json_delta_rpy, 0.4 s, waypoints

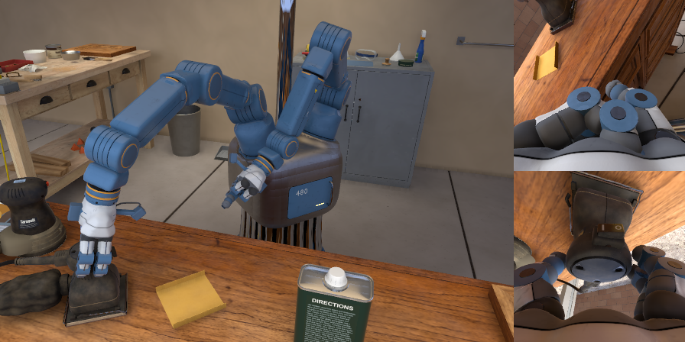R 410 -724 129, -2 -34 -94, 100 -5 0, 77, tips 0 -51 116, 15 49 118, -15 49 118. L 281 -353 69, 14 -82 -56, -90 13 -41, 0, tips 0 20 119, 15 11 51, -15 12 50. Camera 1096 -741 613, -78 44 -45, 49 87 1

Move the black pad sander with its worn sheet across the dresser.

{"right": {"position": {"x": 0.5, "y": 0.0, "z": -0.3}, "grip": 0.47, "thumb": {"thumb_x": 0.0, "thumb_y": 24.8, "thumb_z": -4.5}, "index": {"index_x": 0.1, "index_y": -24.3, "index_z": -4.0}, "middle": {"middle_x": -0.2, "middle_y": -24.4, "middle_z": -4.0}}, "left": {"position": {"x": 0.3, "y": 0.0, "z": -0.1}, "grip": 0.02, "thumb": {"thumb_x": 0.0, "thumb_y": 0.2, "thumb_z": 0.1}, "index": {"index_x": -0.7, "index_y": -17.3, "index_z": -17.7}, "middle": {"middle_x": 0.0, "middle_y": -18.4, "middle_z": -18.9}}}
